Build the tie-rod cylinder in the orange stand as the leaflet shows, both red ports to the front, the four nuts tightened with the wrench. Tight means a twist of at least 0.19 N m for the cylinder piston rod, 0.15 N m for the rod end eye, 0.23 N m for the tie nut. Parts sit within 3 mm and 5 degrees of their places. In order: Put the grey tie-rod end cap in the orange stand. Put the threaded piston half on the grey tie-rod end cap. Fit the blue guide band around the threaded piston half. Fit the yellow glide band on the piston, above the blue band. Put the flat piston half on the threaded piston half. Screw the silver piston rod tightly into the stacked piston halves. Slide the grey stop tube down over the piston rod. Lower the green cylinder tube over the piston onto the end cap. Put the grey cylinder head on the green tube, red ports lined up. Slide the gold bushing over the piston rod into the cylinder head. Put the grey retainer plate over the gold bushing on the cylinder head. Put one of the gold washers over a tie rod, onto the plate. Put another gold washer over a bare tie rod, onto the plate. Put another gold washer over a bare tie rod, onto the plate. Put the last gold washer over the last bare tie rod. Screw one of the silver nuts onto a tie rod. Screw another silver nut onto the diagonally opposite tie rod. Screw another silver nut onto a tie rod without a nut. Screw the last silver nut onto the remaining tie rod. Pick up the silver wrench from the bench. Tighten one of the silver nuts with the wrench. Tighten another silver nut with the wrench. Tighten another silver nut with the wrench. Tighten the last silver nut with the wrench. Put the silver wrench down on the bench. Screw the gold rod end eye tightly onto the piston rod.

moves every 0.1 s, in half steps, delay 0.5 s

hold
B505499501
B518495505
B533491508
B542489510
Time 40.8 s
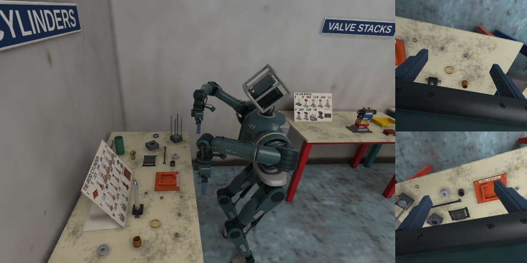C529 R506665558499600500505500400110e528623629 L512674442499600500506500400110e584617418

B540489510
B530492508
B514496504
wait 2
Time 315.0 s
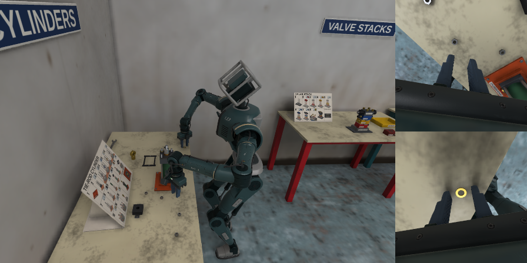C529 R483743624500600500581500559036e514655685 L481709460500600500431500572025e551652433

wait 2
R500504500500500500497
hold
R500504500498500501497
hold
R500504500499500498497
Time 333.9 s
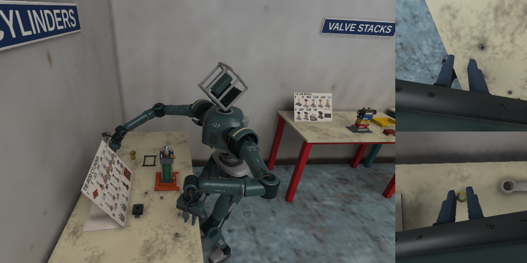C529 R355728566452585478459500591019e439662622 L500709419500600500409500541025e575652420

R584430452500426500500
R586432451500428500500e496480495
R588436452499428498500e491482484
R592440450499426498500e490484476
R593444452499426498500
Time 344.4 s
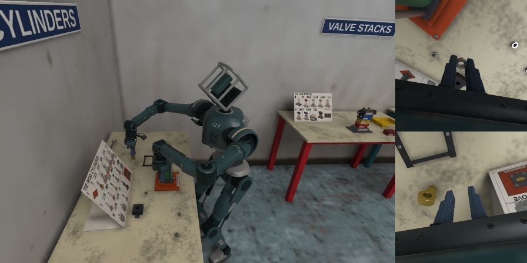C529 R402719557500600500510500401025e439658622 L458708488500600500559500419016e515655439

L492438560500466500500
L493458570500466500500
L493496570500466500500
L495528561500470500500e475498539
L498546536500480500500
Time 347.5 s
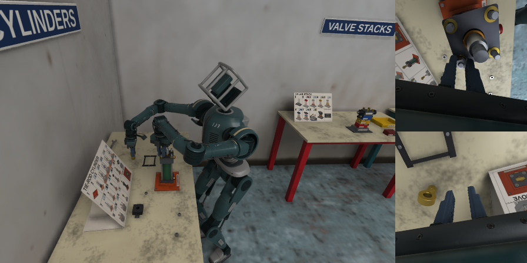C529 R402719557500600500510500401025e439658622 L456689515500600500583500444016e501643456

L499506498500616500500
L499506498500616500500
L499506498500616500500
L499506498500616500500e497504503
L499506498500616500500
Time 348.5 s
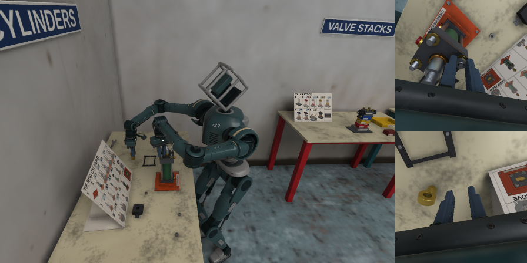C529 R402719557500600500510500401025e439658622 L456690515499600501407500464016e501647456

L500506500500616500500
L500506500500616500500e500502500
L500506500500616500500
L500506500500618500500
L500506500500618500500
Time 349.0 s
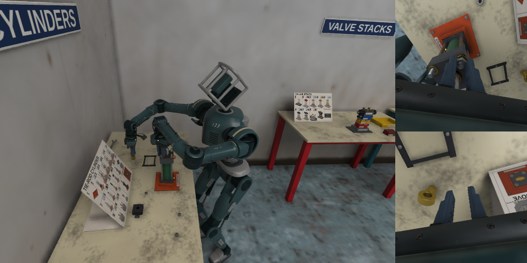C529 R402719557500600500510500401025e439658622 L455690515500600500425500566016e501649456

L500506500500616500500e500502500
L500506500500608500500
L500506500502568499500
hold
L500506500500504500500
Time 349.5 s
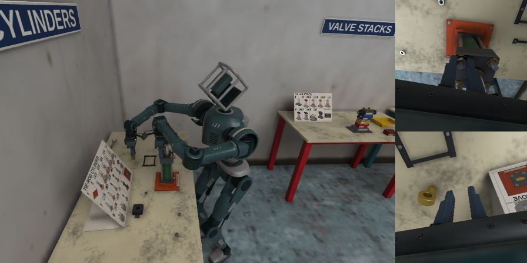C529 R402719557500600500510500401025e439658622 L455690515500600500525500597016e500650457

hold
L500506500500500500510
L500506500500500500507
hold
hold
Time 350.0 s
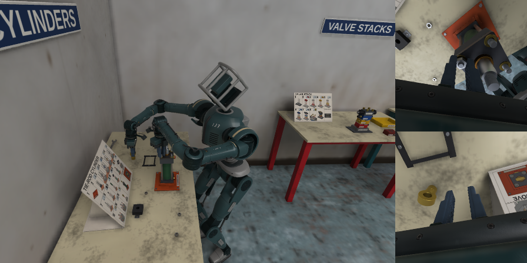C529 R402719557500600500510500401025e439658622 L455690515500600500569500572016e500650456

L500498500500492500500
L500498500500452500500
L500500500500408500500
L500500500500390500500e500494500
L499500498499386498500
L499498498499386498500
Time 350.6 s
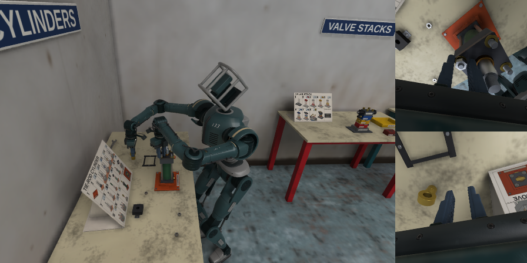C529 R402719557500600500510500401025e439658622 L455691515500600500569500573023e500650456

L500500500500386500500e500496500
L500500500500386500500
L502500499500384500500
L502500499499384498500e503490497
L500498500499386498500
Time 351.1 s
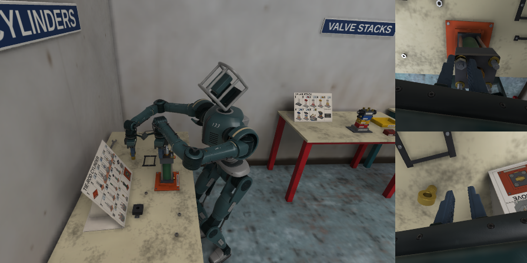C529 R402719557500600500510500401025e439658622 L455690515500600500486500599023e500650456

L500498500500386500500
L500500500500386500500
L501500497499386498500
L502500499499386498500e502490499
L501500502499386498500
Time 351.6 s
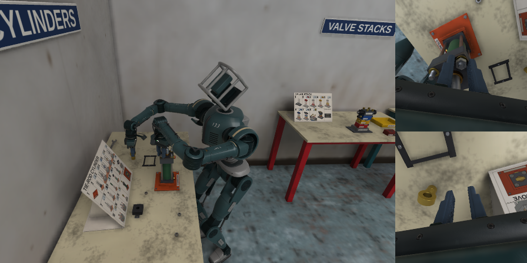C529 R402719557500600500510500401025e439658622 L456690515500600501410500544023e501649456

L500498500500386500500
L500498500500384500500
L500500500499384498500e501486502
L501500502499386498500
L501498502500386500500
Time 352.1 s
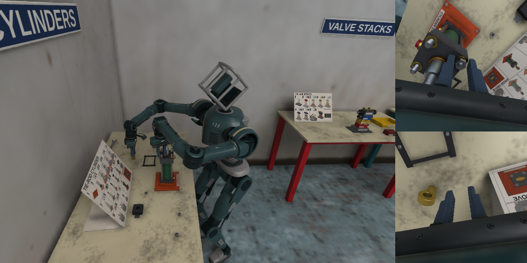C529 R402719557500600500510500401025e439658622 L456690515500600501426500432023e501647456

L501498502500386500500
L500500500499386498500
L500500500499384498500e501488502
L498500501500392500500
L498500501500434500500
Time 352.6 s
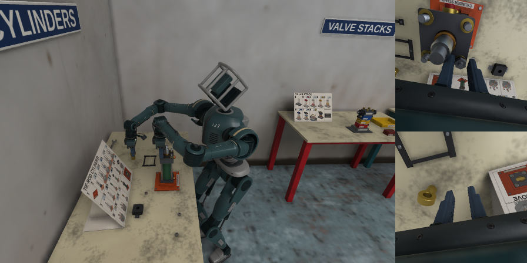C529 R402719557500600500510500401025e439658622 L456690515500600500526500403023e501644456

L500500500500478500500
hold
hold
hold
hold
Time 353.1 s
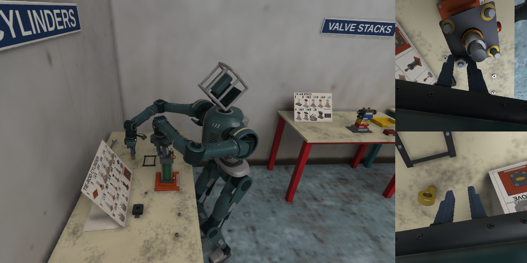C529 R402719557500600500510500401025e439658622 L456690515500600500596500472023e501642456

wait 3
L501500502500500500497
L501500502500500500496
L500500500500500500497
hold
L500500500500500500497
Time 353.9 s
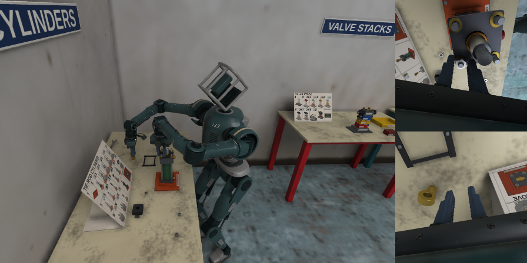C529 R402719557500600500510500401025e439658622 L456690515500600500597500475023e502642456

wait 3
L500500500500526500500
L502500499500572500500
L502500499500604500500e498506501
L502500499500612500500
L500500500501614502500
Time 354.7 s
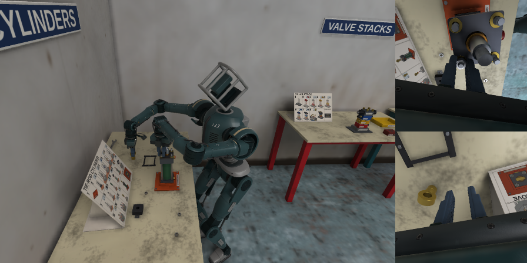C529 R402719557500600500510500401025e439658622 L456690515500600500597500476016e501642456

L500500500500616500500e501506497
L500500500500616500500
L500500500500614500500
L500500500502614499500
L498500501502616499500e500502500
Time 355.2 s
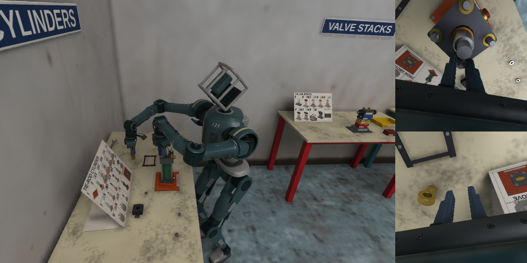C529 R402719557500600500510500401025e439658622 L456690515500600500551500414016e501645456

L498500501501616502500
L498500501501614502500
L499500503502614499500
L499500503502616499500
L499500503501616502500e500502500
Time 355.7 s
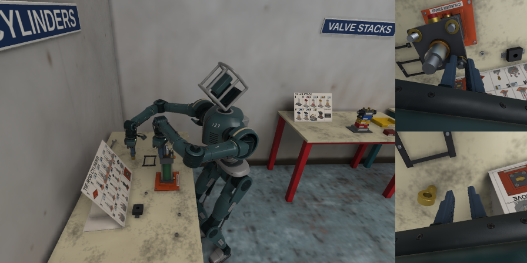C529 R402719557500600500510500401025e439658622 L456690515500600500447500415016e501646456

L499500503501614502500
L501500502502614499500
L502500504502614499500
L502500504501616502500e500498500
L502500504501616502500
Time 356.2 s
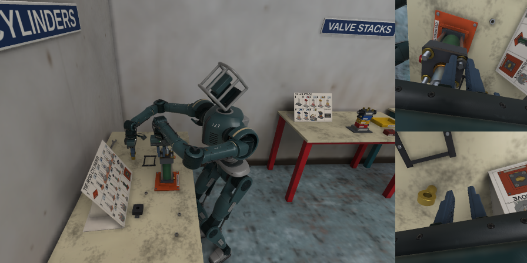C529 R402719557500600500510500401025e439658622 L456690515500600500400500498016e501648456

L502500504502616499500
L502500504502614499500
L503500503500614500500
L503500501500616500500e500500500
L503500501502590499500
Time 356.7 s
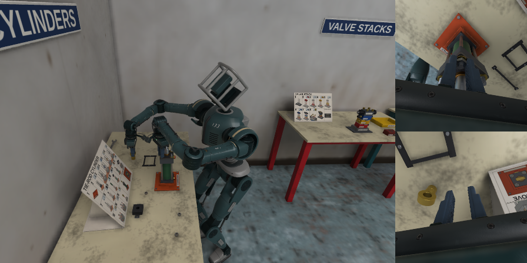C529 R402719557500600500510500401025e439658622 L455690515499600500462500592016e500649456

L503500501502542499500
hold
hold
L503500501500500500507
hold
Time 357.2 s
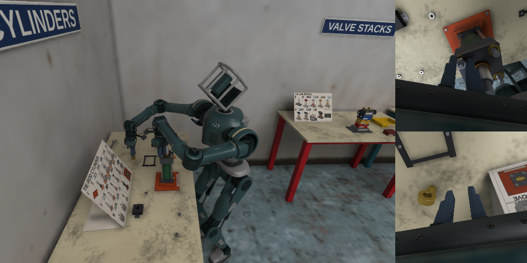C529 R402719557500600500510500401025e439658622 L455690515500600500563500578016e500650457

hold
hold
L499500498499490498500
L499500498499450498500
L498500501500408500500
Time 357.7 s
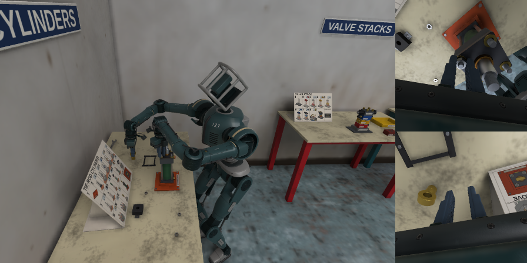C529 R402719557500600500510500401025e439658622 L456690515499600500571500571023e500650456

L500500500500390500500e500494500
L499500498500386500500
L499500498498386501500
L500502500499386498500
L500500500499384498500e503492497
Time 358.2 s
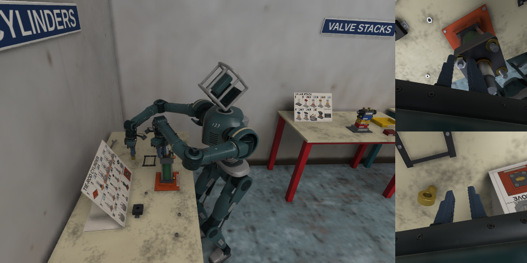C529 R402719557500600500510500401025e439658622 L455690515500600500541500591023e500650457

L500500500500384500500
L502500499498386501500
L502500499499386498500
L500500500500386500500e503492497
L500500500500386500500
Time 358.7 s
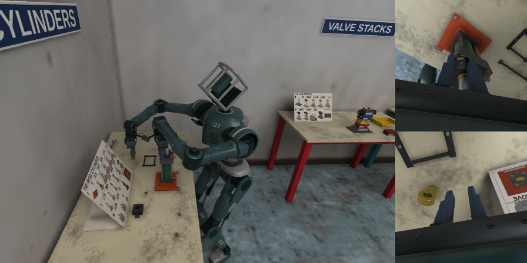C529 R402719557500600500510500401025e439658622 L455690515500600501447500585023e500650456

L502498499499386498500
L502500499499384498500
L500500500500384500500e502488499
L501500502500386500500
L501500502500386500500
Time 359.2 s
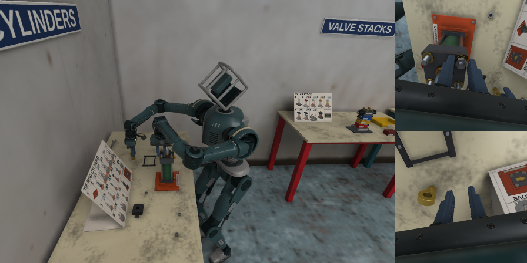C529 R402719557500600500510500401025e439658622 L456690515499600500402499481023e501648456

L501500502499386498500
L501500502500386500500
L501500502500384500500e502488499
L500500500500384500500
L497500499499386498500
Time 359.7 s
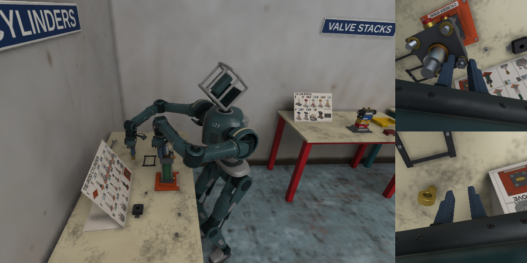C529 R402719557500600500510500401025e439658622 L456690515499600500472500404023e501646456

L498500501499386498500
L500500500500394500500e501486502
L500500500500434500500
hold
L500500500500496500500
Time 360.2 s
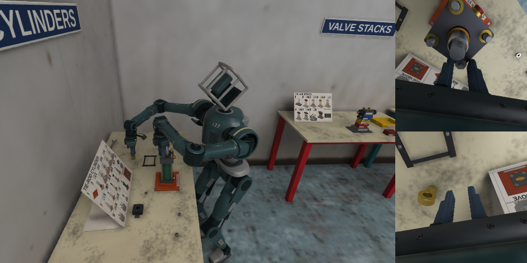C529 R402719557500600500510500401025e439658622 L456690515500600500572500431023e501644456

hold
hold
L500500500500502500497
hold
L500500500500500500497
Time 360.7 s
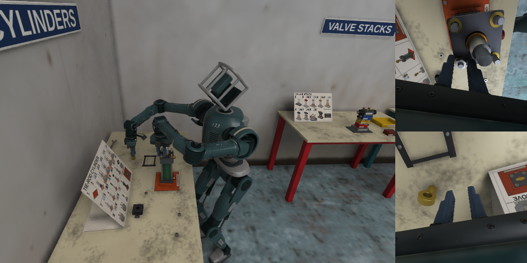C529 R402719557500600500510500401025e439658622 L456690515500600500597500475023e501642456

hold
L500500500500500500497
hold
L500500500500508500500
L500500500500548500500
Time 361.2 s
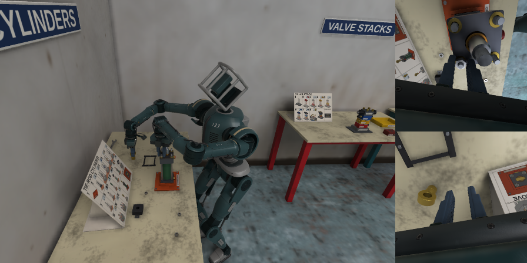C529 R402719557500600500510500401025e439658622 L456690515500600500597500475017e501642456

L502500499500592500500
L502500499501610502500
L500500500501614502500e501504497
L500500500500616500500
L500500500500616500500
L500500500500614500500
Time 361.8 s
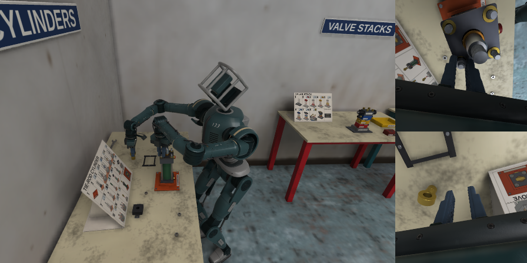C529 R402719557500600500510500401025e439658622 L456690515500600500582500442016e501643456

L500500500500614500500
L500500500502614499500e500502500
L498500501502614499500
L498500501501616502500
L499500503501616502500
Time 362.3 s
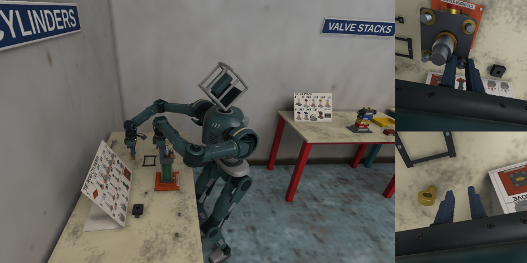C529 R402719557500600500510500401025e439658622 L456690515500600500487500401016e501646456

L499500503500614500500e500502500
L499500503502614499500
L499500503502616499500
L499500503501614502500
L501500502501614502500e500500500
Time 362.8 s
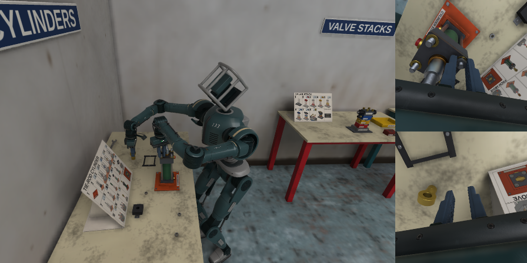C529 R402719557500600500510500401025e439658622 L456690515500600500410500456016e501647456

L502500504502616499500
L502500504502614499500
L502500504502614499500
L502500504501616502500e500500500
L502500504501616502500
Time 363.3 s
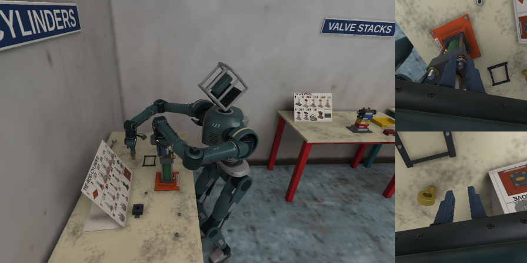C529 R402719557500600500510500401025e439658622 L455690515500600500419500559016e500649456

L503500501502614499500
L503500501502606499500
L503500501500566500500
L503500501500524500500
hold
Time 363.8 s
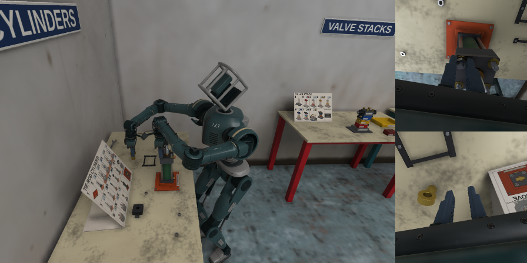C529 R402719557500600500510500401025e439658622 L455690515499600500515500599016e500650456

hold
L503500501500498500507
hold
hold
hold
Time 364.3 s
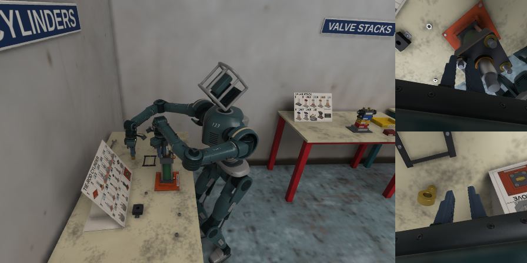C529 R402719557500600500510500401025e439658622 L455690515500600500571500571016e500651457

L499500498499492498500
L499500498499452498500e499492503
L498500501500408500500
L499500498500388500500
L499500498500386500500
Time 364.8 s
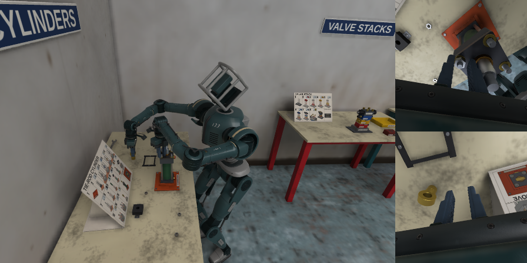C529 R402719557500600500510500401025e439658622 L456690516499600500570500571023e500651457

L500500500500386500500e500494500
L500500500500386500500
L502500499500386500500
L502500499499384498500
L500500500499384498500e500492500
